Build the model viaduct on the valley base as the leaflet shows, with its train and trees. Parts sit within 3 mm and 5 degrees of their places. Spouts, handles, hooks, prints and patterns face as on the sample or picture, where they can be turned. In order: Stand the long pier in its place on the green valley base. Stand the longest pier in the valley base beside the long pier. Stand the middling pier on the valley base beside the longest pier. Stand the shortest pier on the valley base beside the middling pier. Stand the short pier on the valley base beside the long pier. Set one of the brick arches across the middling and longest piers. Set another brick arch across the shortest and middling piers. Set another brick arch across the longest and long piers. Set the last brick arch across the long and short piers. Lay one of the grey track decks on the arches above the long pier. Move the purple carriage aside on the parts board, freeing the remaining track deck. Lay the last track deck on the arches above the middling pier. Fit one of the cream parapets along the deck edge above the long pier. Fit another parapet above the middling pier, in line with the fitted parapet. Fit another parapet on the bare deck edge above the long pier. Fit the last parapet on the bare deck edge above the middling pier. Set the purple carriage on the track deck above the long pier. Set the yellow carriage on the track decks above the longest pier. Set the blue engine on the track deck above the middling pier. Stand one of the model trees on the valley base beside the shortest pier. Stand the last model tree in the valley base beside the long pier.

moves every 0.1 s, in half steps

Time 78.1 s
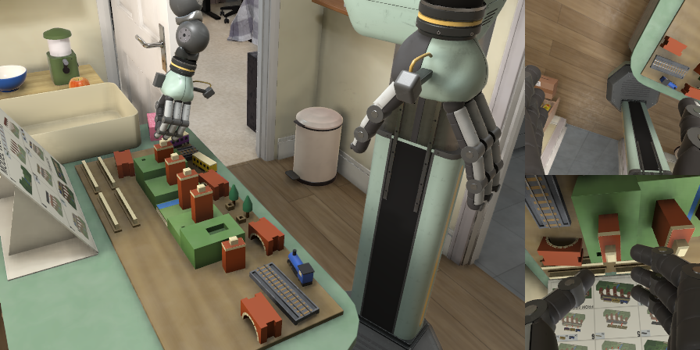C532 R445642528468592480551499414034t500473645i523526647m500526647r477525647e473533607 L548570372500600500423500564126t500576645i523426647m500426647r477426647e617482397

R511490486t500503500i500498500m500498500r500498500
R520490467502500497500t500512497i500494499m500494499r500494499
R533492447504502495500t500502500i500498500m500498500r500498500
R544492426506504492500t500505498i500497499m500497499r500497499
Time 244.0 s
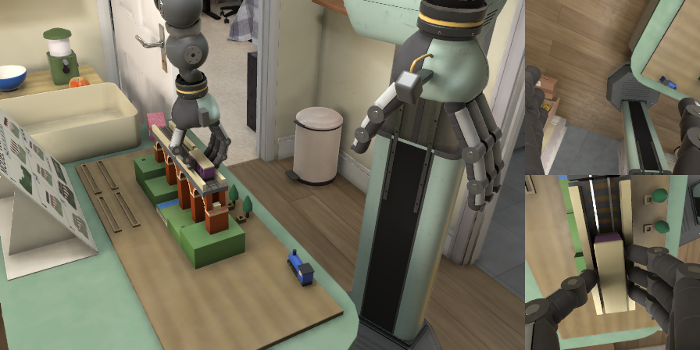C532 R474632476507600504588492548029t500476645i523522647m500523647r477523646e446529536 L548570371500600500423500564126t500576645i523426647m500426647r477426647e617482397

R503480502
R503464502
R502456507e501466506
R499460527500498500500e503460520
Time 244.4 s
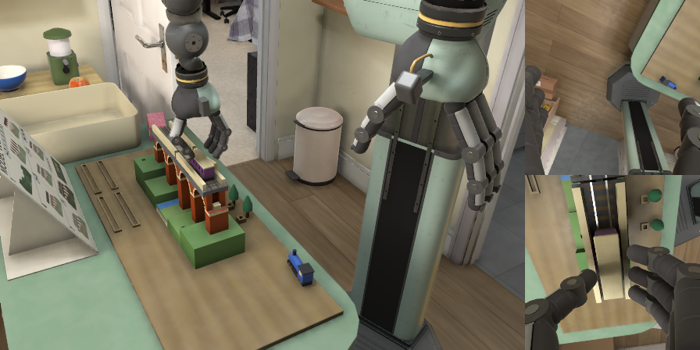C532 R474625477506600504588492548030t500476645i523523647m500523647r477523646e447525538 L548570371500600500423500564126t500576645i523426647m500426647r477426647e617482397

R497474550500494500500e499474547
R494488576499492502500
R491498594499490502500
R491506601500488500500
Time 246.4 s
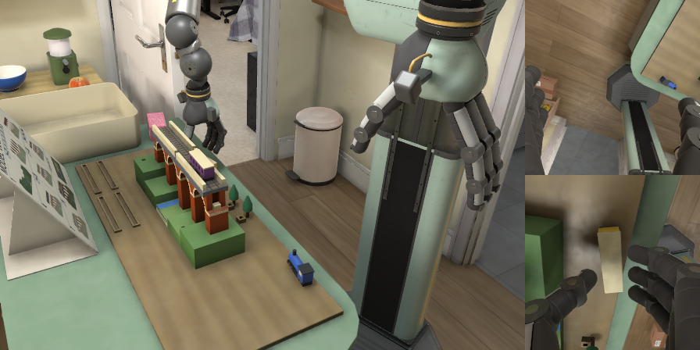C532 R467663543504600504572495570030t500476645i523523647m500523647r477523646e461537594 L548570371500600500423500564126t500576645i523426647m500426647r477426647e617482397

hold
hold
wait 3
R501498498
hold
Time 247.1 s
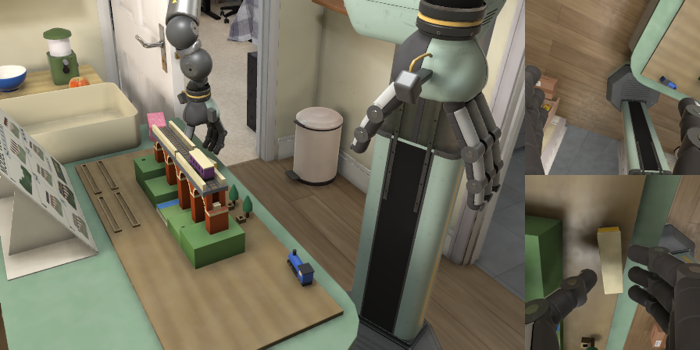C532 R467663542504600503572495570030t500476645i523523647m500523647r477523646e461537593 L548570371500600500423500564126t500576645i523426647m500426647r477426647e617482397

R503498500
hold
hold
R503506500
R502514501
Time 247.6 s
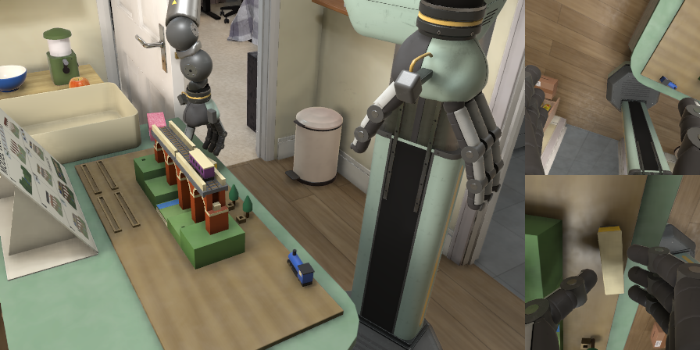C532 R467664542504600504572495569030t500476645i523523647m500523647r477523646e461538593 L548570372500600500423500564126t500576645i523426647m500426647r477426647e617482397

R502522501
R503528500e490514477
R503524500e491512483
R503516502e495512486
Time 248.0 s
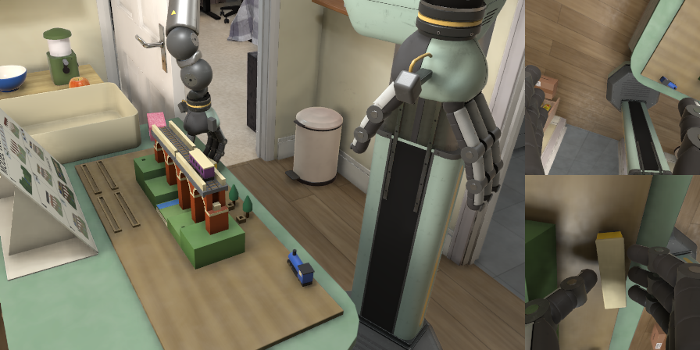C532 R467669542504600504572495570030t500476645i523523647m500523647r477523646e459540589 L548570371500600500423500564126t500576645i523426647m500426647r477426647e617482397

hold
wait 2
R503498500
Rt500501500i500498500m500498500r500499500
Rt500505500i500495500m500495500r500495500
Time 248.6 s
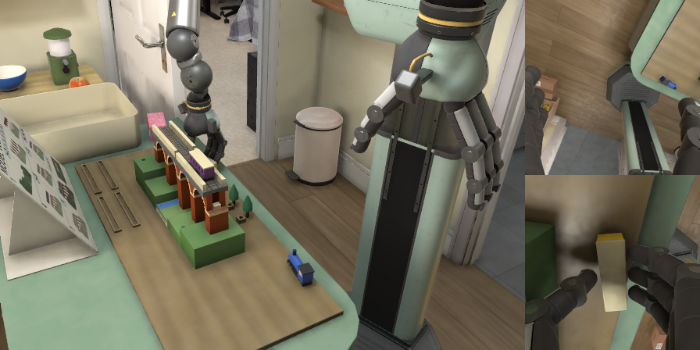C532 R467670542504600503572495570029t500476645i523522647m500523647r477522646e459540589 L548570371500600500423500564126t500576645i523426647m500426647r477426647e617482397

Ri500495500m500495500
Rt500505500i500495500m500494500r500495500
Rt500505500i500494500m500494500r500495500
Rt500499500i500494500m500494500r500495500
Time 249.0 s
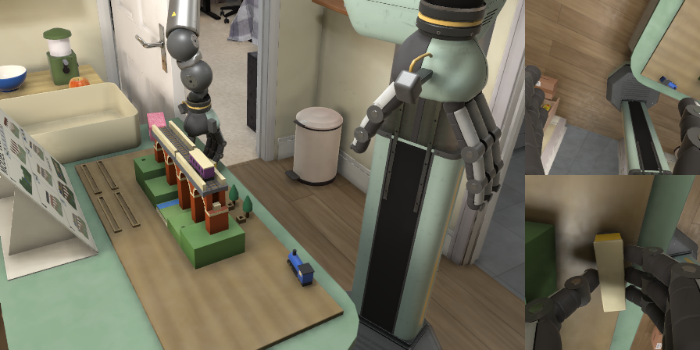C532 R467670542504600503572495570020t500480645i523517647m500517647r477518647e459540589 L548570371500600500423500564126t500576645i523426647m500426647r477426647e617482397

Rt500507497i500496498m500496498r500497498
Rt500516494i500494497m500493497r500494498
Rt500524490i500492496m500491496r500492497
Rt500522490i500491496
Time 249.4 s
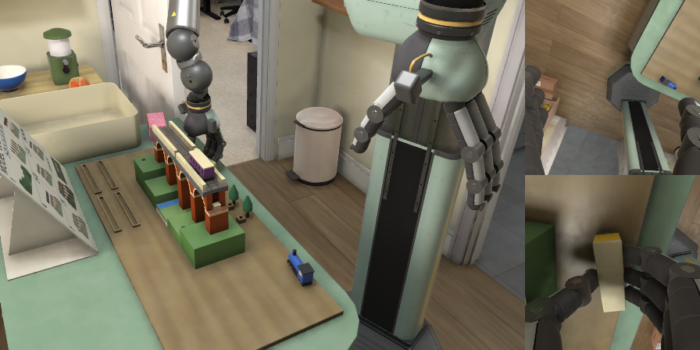C532 R467670542504600503572495570018t500481645i523516647m500516647r477517647e459540589 L548570371500600500423500564126t500576645i523426647m500426647r477426647e617482397

Rt500521491i500489496m500489496r500489496
hold
hold
R502492501
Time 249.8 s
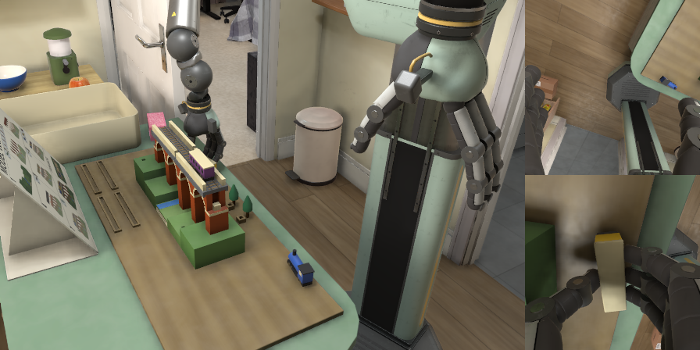C532 R467670542504600503572495570017t500482644i523517646m500517647r477517647e459540589 L548570371500600500423500564126t500576645i523426647m500426647r477426647e617482397

R502482501
R503468500
R503454500
R502436501
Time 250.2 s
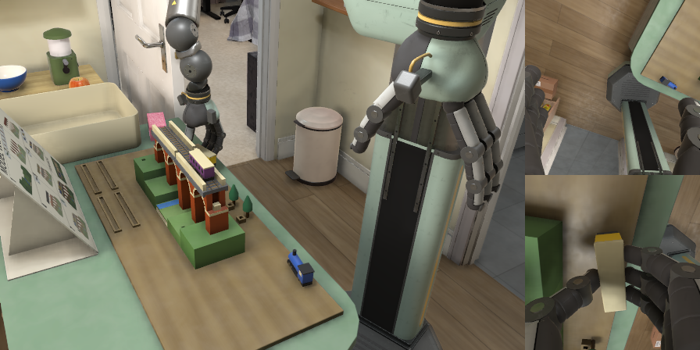C532 R467662542504600503572495570017t500482644i523517646m500517647r477517647e461538593 L548570371500600500423500564126t500576645i523426647m500426647r477426647e617482397

R504422498
R501410488500502500500
R501402476
R499404459501506498500
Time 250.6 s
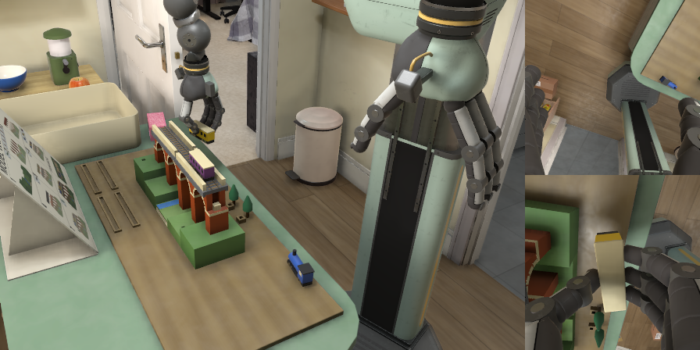C532 R467642539504600503573495569017t500482644i523517646m500517647r477517647e467535601 L548570372500600500423500564126t500576645i523426647m500426647r477426647e617482397

R498414443503508500500
R495426428503512500500
R495436418501514498500
R495448411501514498500
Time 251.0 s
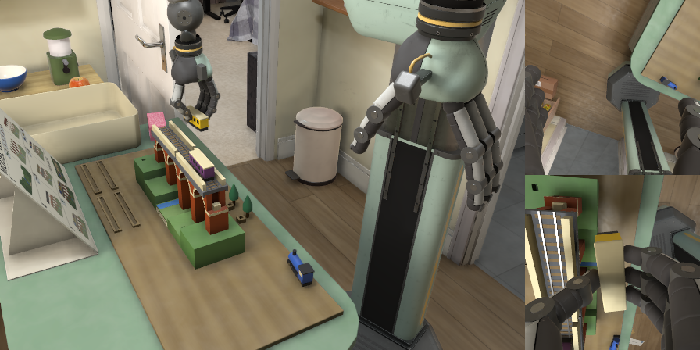C532 R465627523505600504579494561017t500482644i523517646m500517647r477517647e460534591 L548570371500600500423500564126t500576645i523426647m500426647r477426647e617482397

R495458405501514498500
R496474409501514498500e455484405
R497486415500514497500e465476410
R496500429498512499500e474474419 Le494500501
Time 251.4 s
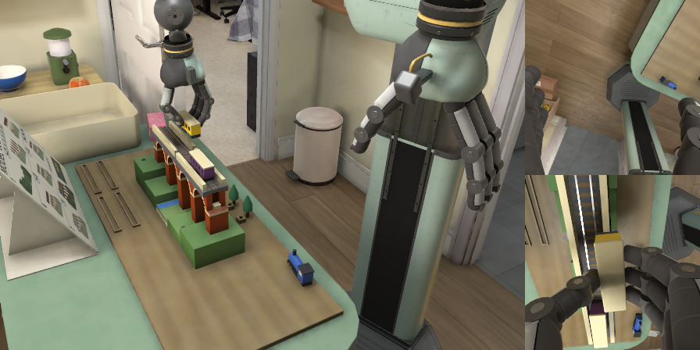C532 R464623503506600504585492553017t500482644i523517646m500517647r477517647e450530572 L548570371500600500423500564126t500576645i523426647m500426647r477426647e617482397

R497512442500508500500e481476430
R498520463500504500500e490492444
R500524480e494502465
R500522493
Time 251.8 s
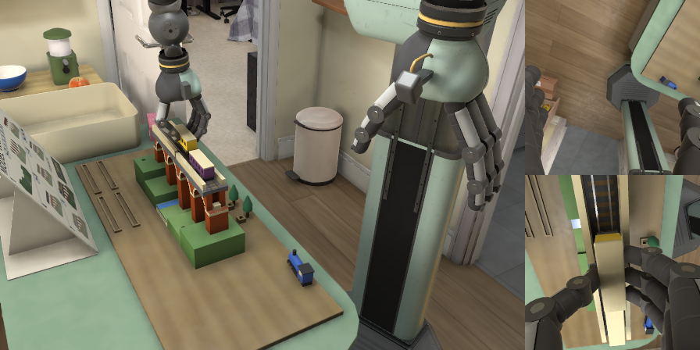C532 R463628496507600504586492550017t500482644i523517646m500517647r477517647e448528560 L548570371500600500423500564126t500576645i523426647m500426647r477426647e617482397

R500514500
R502506501
hold
hold
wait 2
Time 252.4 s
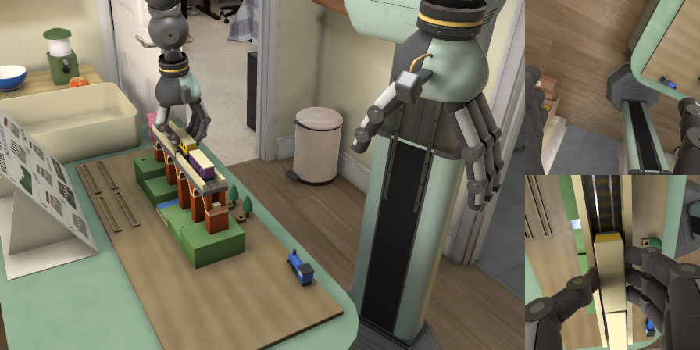C532 R463629496507600504586492550017t500482644i523517646m500517647r477517647e447528560 L548570371500600500423500564126t500576645i523426647m500426647r477426647e617482397

hold
R502498504
hold
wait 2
R503500500
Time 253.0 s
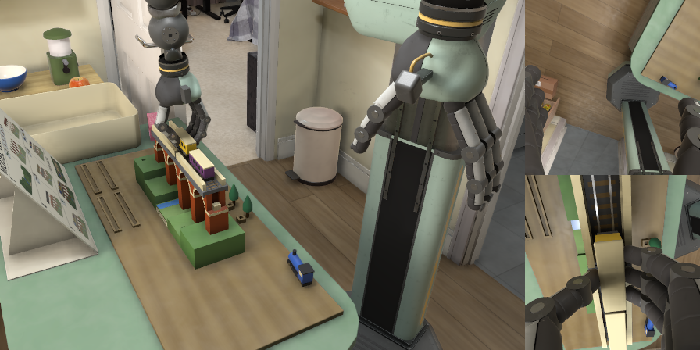C532 R463629496507600504586492550017t500482644i523517646m500517647r477517647e447528560 L548570371500600500423500564126t500576645i523426647m500426647r477426647e617482397

R503502500500502500500
R502504501
R502504501
R502506501
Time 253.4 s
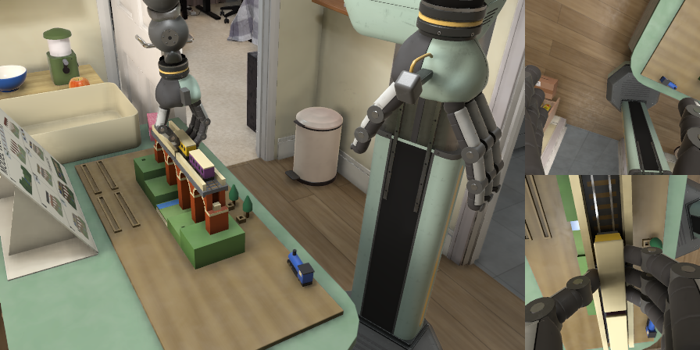C532 R463631496507600504586492550017t500482644i523517646m500517647r477517647e447529560 L548570371500600500423500564126t500576645i523426647m500426647r477426647e617482397

R502508501
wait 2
R503498500
hold
Rt500515494i500491497m500491496r500491496
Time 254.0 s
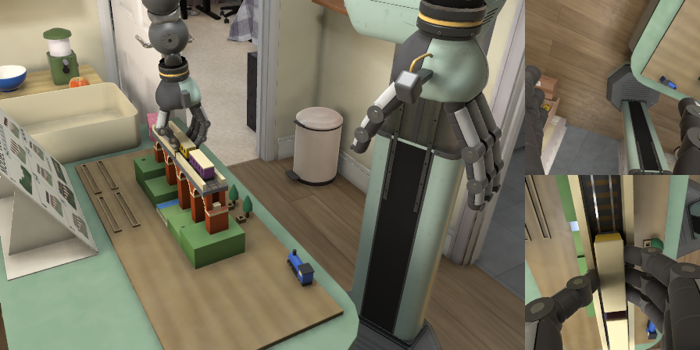C532 R463632496507600504586492550017t500482644i523517646m500517647r477517647e447529560 L548570371500600500423500564126t500576645i523426647m500426647r477426647e617482397

Rt500505498i500497499m500497499r500497499
Rt500499500i500501500m500501500r500501500
hold
Ri500501500m500501500r500501500
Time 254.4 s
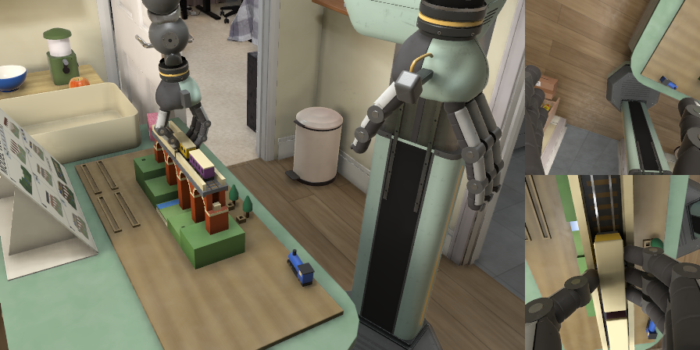C532 R463632496507600504586492550021t500480645i523519647m500519647r477519647e447529560 L548570371500600500423500564126t500576645i523426647m500426647r477426647e617482397

Rt500499500i500501500m500501500r500501500
Rt500497500i500503500m500503500r500503500
Rt500493500i500507500m500507500r500507500
Rt500493500
Rt500496500
hold
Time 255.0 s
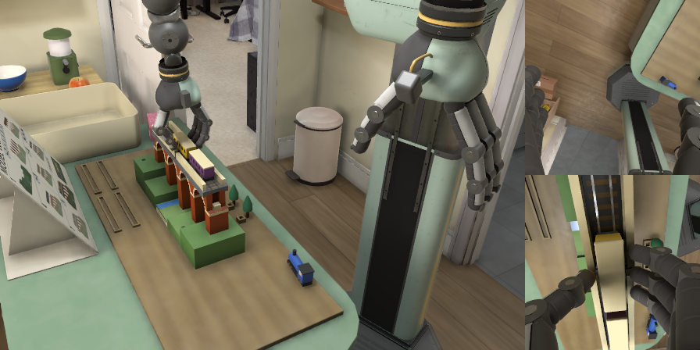C532 R463632496507600504586492550034t500473645i523525647m500525647r477525647e447529560 L548570371500600500423500564126t500576645i523426647m500426647r477426647e617482397

hold
hold
R502490501
R502482501
R504472501
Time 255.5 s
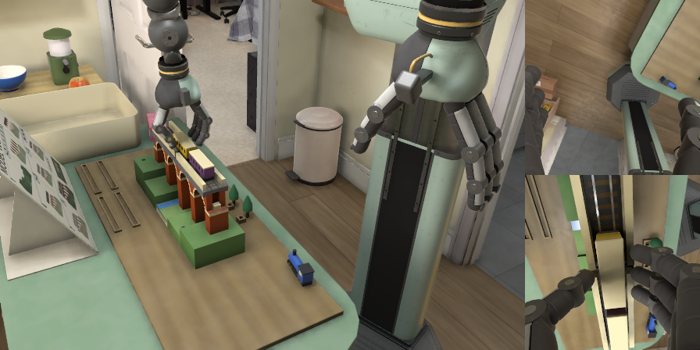C532 R462630496507600504586492550035t500473645i523525647m500526647r477526647e447529560 L548570371500600500423500564126t500576645i523426647m500426647r477426647e617482397

R504466501
R502470501
R502480501
hold
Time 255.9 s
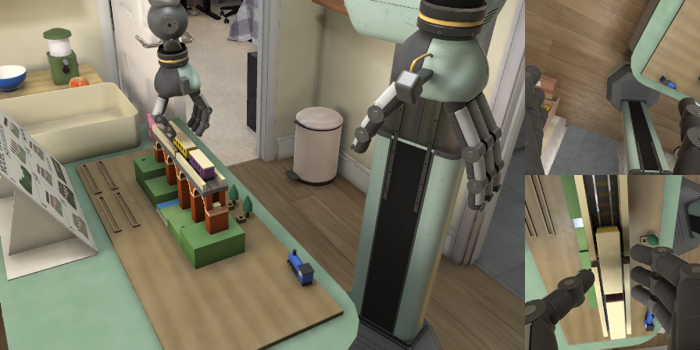C532 R463624496507600504586492550035t500473645i523525647m500526647r477526647e448527561 L548570371500600500423500564126t500576645i523426647m500426647r477426647e617482397

hold
R502498501
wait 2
Rt500493503i500511502m500507502r500511502
Rt500479505i500537502m500522504r500533503
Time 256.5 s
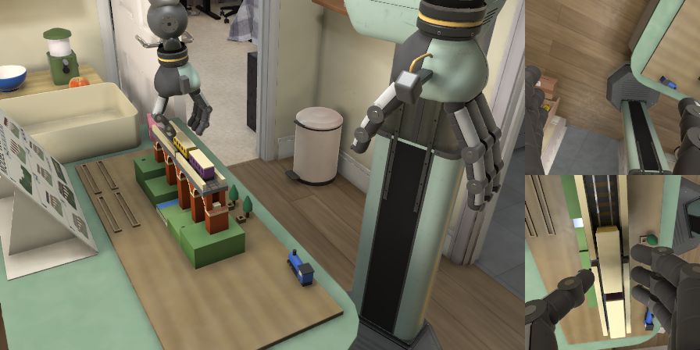C532 R462624496507600504586492550037t500472645i523528647m500527647r477528647e448527561 L548570371500600500423500564126t500576645i523426647m500426647r477426647e617482397

Rt500461503i500554495m500538502r500561492
Rt500461499i500557486m500540498r500558485
Rt500468495i500543481m500528495
Rt500482495r500517490
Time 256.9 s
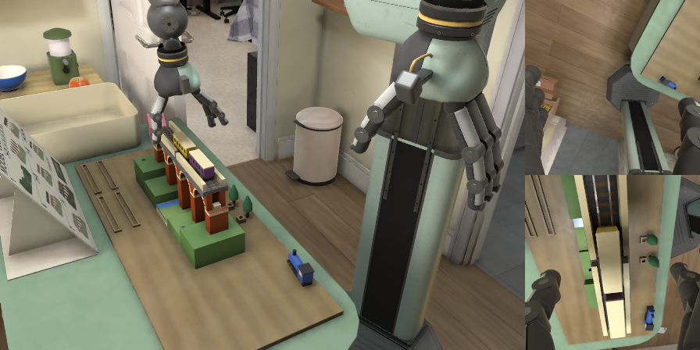C532 R462624496507600504586492550118t500433648i523591638m500569649r477590638e448527561 L548570371500600500423500564126t500576645i523426647m500426647r477426647e617482397

Ri500511491m500505498r500510492
Ri500507494r500508494
R504498501t500500499i500505495m500498500r500506495
R508494496t500504500i500503497m500494500
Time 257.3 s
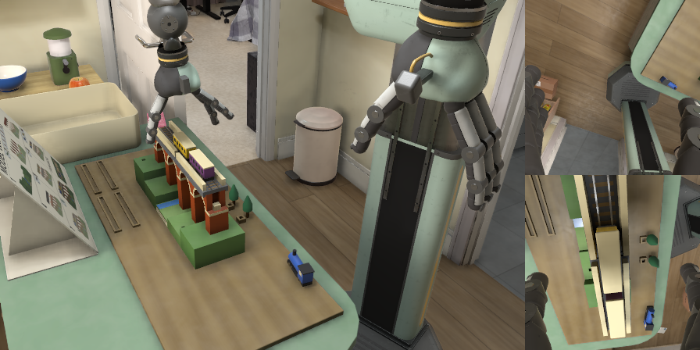C532 R463624496507600504586492550126t500426645i523601630m500573647r477601630e448527561 L548570371500600500423500564126t500576645i523426647m500426647r477426647e617482397

R516490489t500507500m500491500r500501499
R532488474499500502500t500510500m500490500e495478464
R546488460499502502500t500510500m500490500e495474441
R561488446500504503500t500509499m500490499e495478418
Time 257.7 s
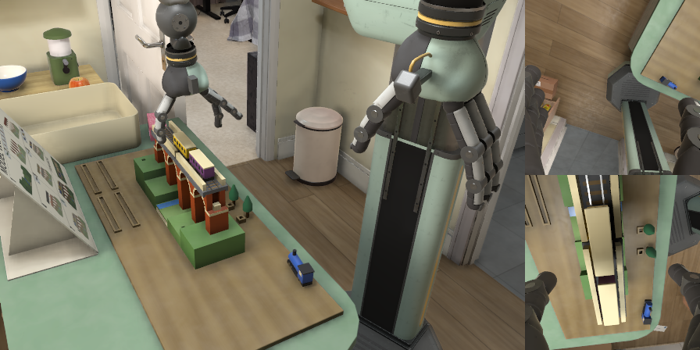C532 R468622491506600503587493549107t500436646i523602629m500561647r477603629e447523555 L548570372500600500423500564126t500576645i523426647m500426647r477426647e617482397

R574492436500504500500t500507499m500490499e499488403
R581496431500504500500t500506500m500489500e501494400
R583498430500506500500t500506499m500489500e509498393
R582504432499506502500t500507500m500489501e515502391
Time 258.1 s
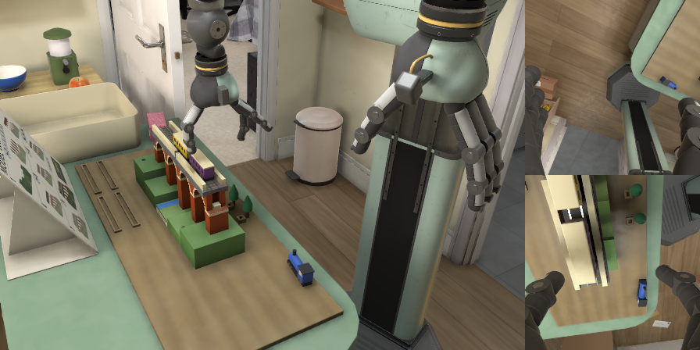C532 R485622476505600504589494546087t500443645i523602629m500548646r477603629e447521533 L548570371500600500423500564126t500576645i523426647m500426647r477426647e617483397

R581510431497504500500t500508500m500488500e525508391
R582518429498504499500t500509500m500488500
R579524430500506500500t500509500m500488500
R577532433t500509500m500489500
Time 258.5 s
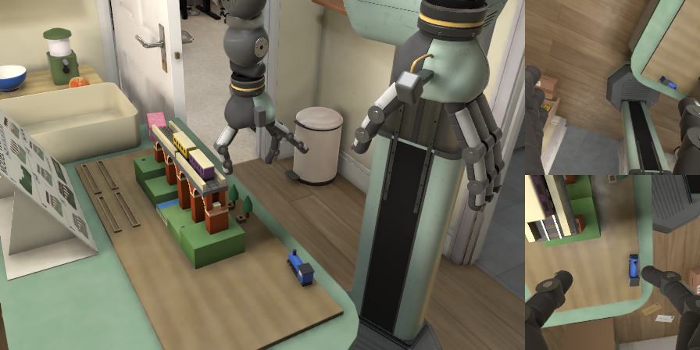C532 R502625461505600503590494542064t500452645i523602629m500534647r477603629e454524509 L548570371500600500423500564126t500576645i523426647m500426647r477426647e617483397

R574542436497504500500t500509500m500495500
R572552439497504500500t500509500m500495500
R565558444499504502500t500510500m500496500
R559568452500504500500t500511500e557548433
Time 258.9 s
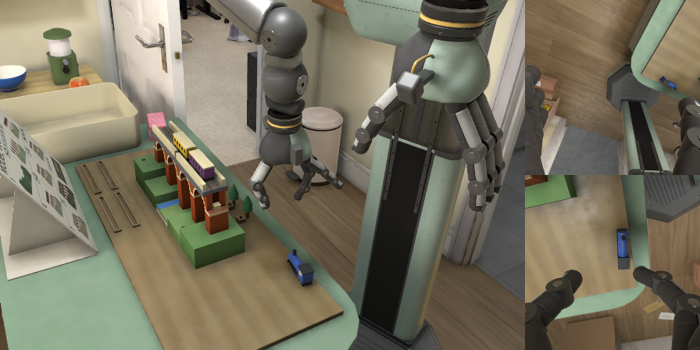C532 R518637447504600503592495540047t500462645i523602629m500527647r477603629e465534490 L548570371500600500423500564126t500576645i523426647m500426647r477426647e617483397

R550574458497504500500t500508500m500499500e553554447
R537576468497502500500t500505499i500499501m500491498r500498502e544566466
R525574481t500501500i500501500m500499500r500501500e534562478
R516562489t500504500m500501500
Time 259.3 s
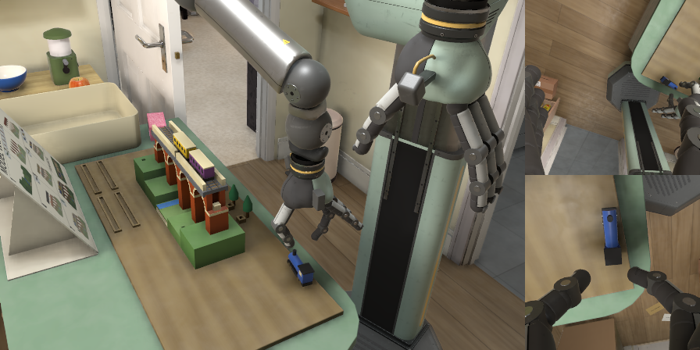C532 R526653439504600503592495538035t500469645i523602629m500522646r477602629e475546481 L548570371500600500423500564126t500576645i523426647m500426647r477426647e617482397

R508546496
R502532501
R500520503
R500508503
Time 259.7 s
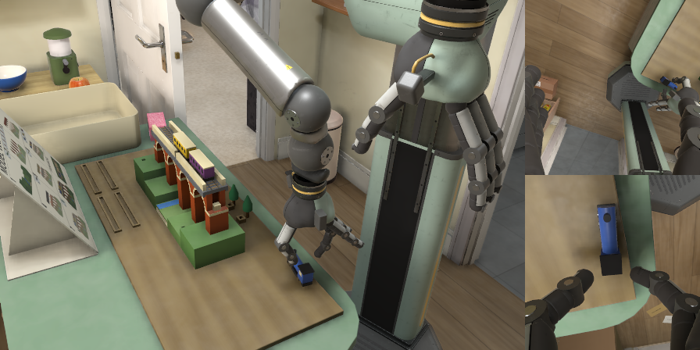C532 R528661438504600502592495538035t500472645i523601630m500525646r477602630e478552480 L548570371500600500423500564126t500576645i523426647m500426647r477426647e617482397

hold
hold
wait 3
R498498503
hold
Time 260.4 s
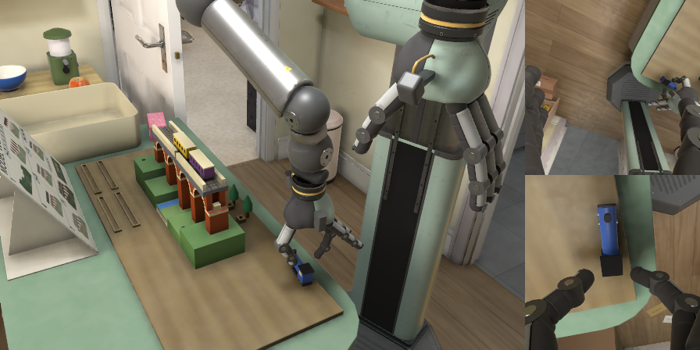C532 R527662438504600502592495538035t500473645i523601630m500525646r477602630e478552480 L548570371500600500423500564126t500576645i523426647m500426647r477426647e617482397

hold
hold
R500502503
R500508503500502500500
R500518503
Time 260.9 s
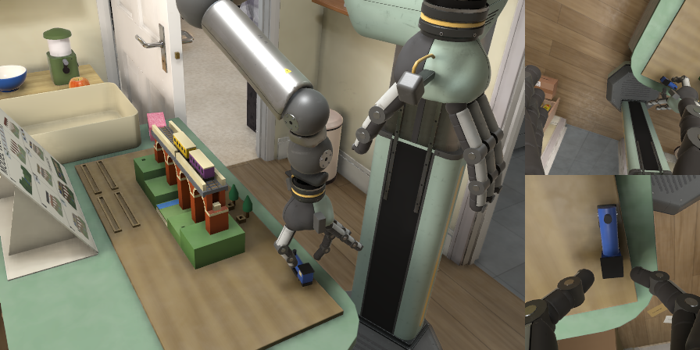C532 R527663438504600502593495537035t500473645i523601630m500525646r477602630e478552480 L548570371500600500423500564126t500576645i523426647m500426647r477426647e617482397

R500526503
R499528504
R499526504
R499518502
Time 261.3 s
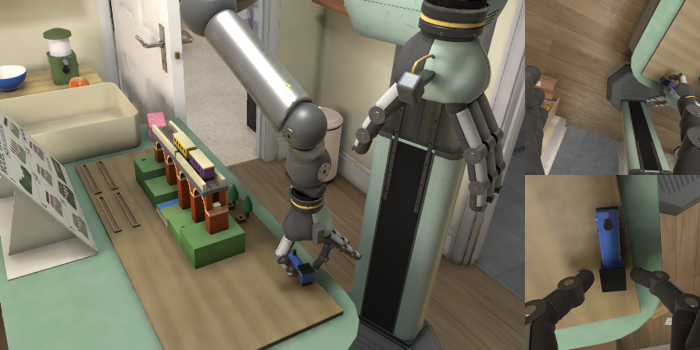C532 R527669438504600502593495537035t500473645i523601630m500525646r477602630e480556480 L548570371500600500423500564126t500576645i523426647m500426647r477426647e617482397

R500510503
R500504503
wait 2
Rt500502500m500499500r500501499
Rt500505500m500495500
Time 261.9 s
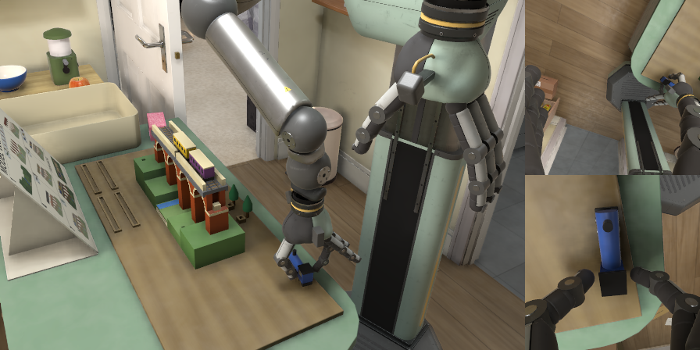C532 R527670438504600502593495537033t500473645i523601630m500525646r477601630e480557480 L548570371500600500423500564126t500576645i523426647m500426647r477426647e617482397

Rt500505500
Rt500505500m500495500
Rt500505500m500495500
Rt500505500m500495500
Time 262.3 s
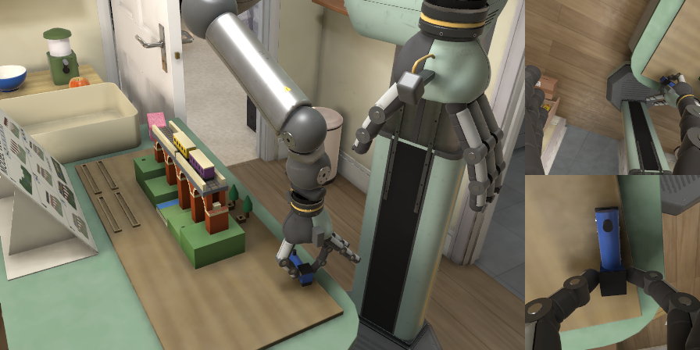C532 R527670438504600502593495537022t500479645i523601630m500519646r477601631e480557480 L548570371500600500423500564126t500576645i523426647m500426647r477426647e617482397

Rt500505500m500495500
Rt500504499i500501499m500494498
Rt500513495i500499501m500479491r500499501
Rt500522489i500496504m500467482r500496503
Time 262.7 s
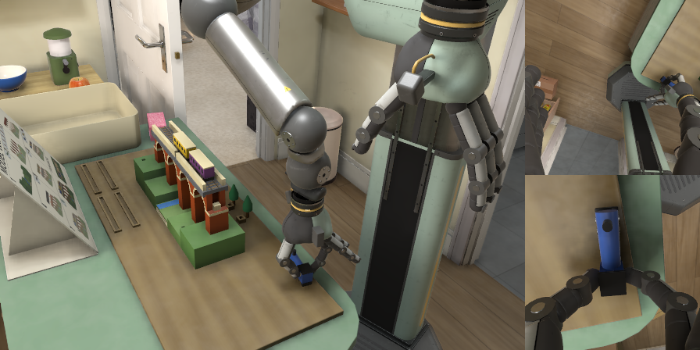C532 R527670438504600502593495537017t500481645i523600631m500516646r477600631e480557481 L548570371500600500423500564126t500576645i523426647m500426647r477426647e617482397

Rt500525487i500493506m500464479r500493506
Rt500525487i500492506m500464479r500493505
Rt500524488m500463479r500494505
Ri500494504r500493505
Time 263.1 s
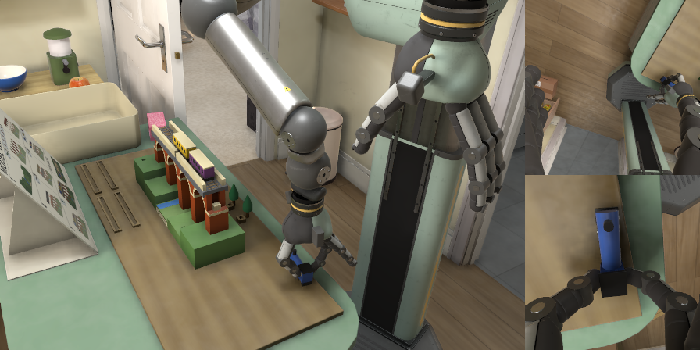C532 R527670438504600502593495537016t500483644i523592638m500516646r477592637e480557481 L548570371500600500423500564126t500576645i523426647m500426647r477426647e617482397

Ri500494504r500493504
Ri500493504r500496503
R499492504r500497502
R499482504i500496502r500497502
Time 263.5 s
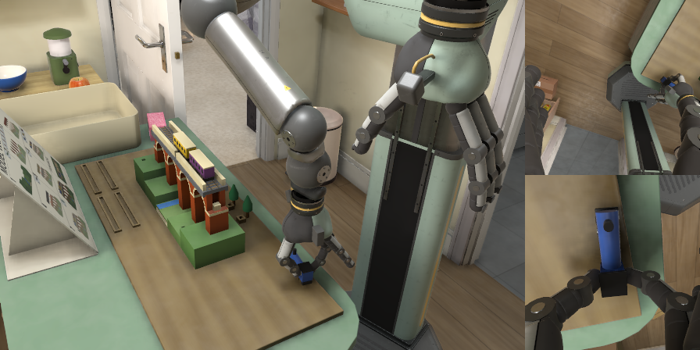C532 R527669438504600502593495537016t500483644i523585642m500516646r477587641e480557481 L548570371500600500423500564126t500576645i523426647m500426647r477426647e617482397

R496466505i500496502r500499500
R494452508i500496502
R489436514i500496502r500499500
R481424521500498500500i500497501r500496502e469450514
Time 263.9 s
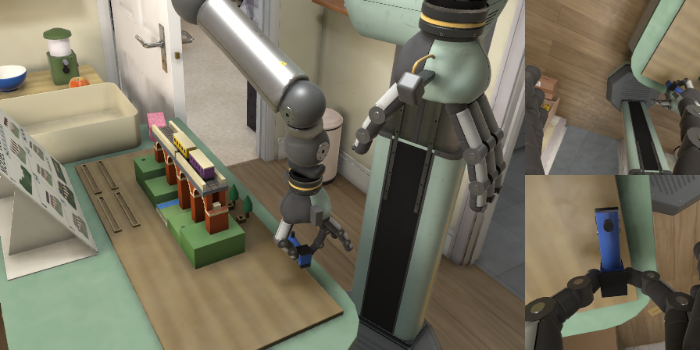C532 R525658440504600502593495537016t500483644i523581644m500516646r477585642e476551482 L548570371500600500423500564126t500576645i523426647m500426647r477426647e617482397

R470416533e458438526
R460412542501498498500i500498501r500496502
R451418551501496498500
R443424557r500497501
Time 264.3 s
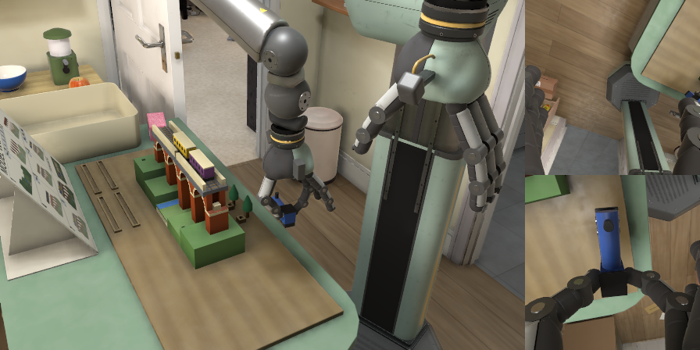C532 R516640449505600502592495540016t500483644i523578645m500516646r477581644e465538491 L548570371500600500423500564126t500576645i523426647m500426647r477426647e617482397

R441434563502496501500
R437440565502496501500i500499500r500497501
R436448567501496498500
R432454569501496498500e459456592
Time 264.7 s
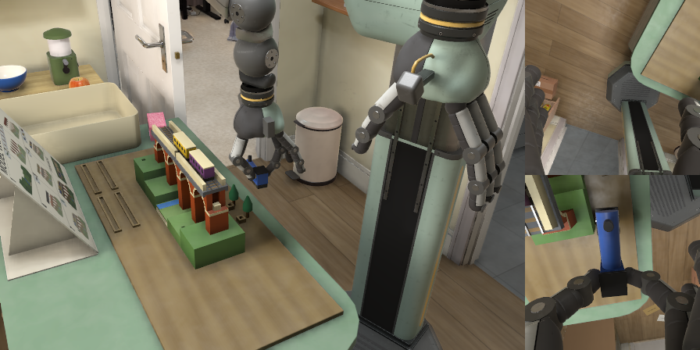C532 R502628463505600502590495542016t500483644i523577645m500516646r477578645e454529509 L548570371500600500423500564126t500576645i523426647m500426647r477426647e617482397

R430458572502496501500e469440590
R428464574502494501500e478450591
R430470575e479474607
R428474574501496498500e486488607
